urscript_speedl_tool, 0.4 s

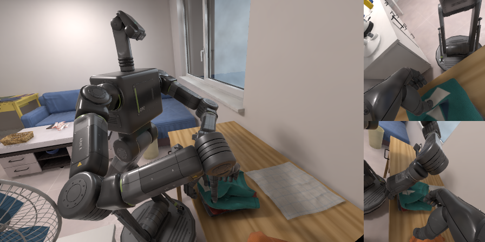R 86 396 393, 0 100 0, 44 0 90, 73, tips 15 3 124, 21 90 125, 4 91 125, -13 91 122, -27 91 108. L 35 520 521, 36 93 9, 90 -37 22, 42, tips 15 -18 124, 21 -76 125, 4 -75 125, -12 -76 122, -27 -78 109. Base. Camera 1362, -3 39 92, 100 7 0

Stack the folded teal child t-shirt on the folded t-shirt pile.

speedl(in_tool([0.000, 0.000, 0.000, 0.00, 0.00, 0.00]), a=5) # right
rq_move(61) # right
set_thumb([0.000, 0.000, 0.000]) # right
set_index([0.000, 0.000, 0.000]) # right
set_middle([0.000, 0.000, 0.000]) # right
set_ring([0.000, 0.000, 0.000]) # right
set_little([0.000, 0.000, 0.000]) # right
speedl(in_tool([0.031, 0.032, -0.069, 0.18, 0.06, -0.19]), a=5) # left
rq_move(142) # left
set_thumb([0.000, 0.000, 0.000]) # left
set_index([0.000, 0.000, 0.000]) # left
set_middle([0.000, 0.000, 0.000]) # left
set_ring([0.000, 0.000, 0.000]) # left
set_little([0.000, 0.000, 0.000]) # left
set_base([0.000, 0.000, 0.000])
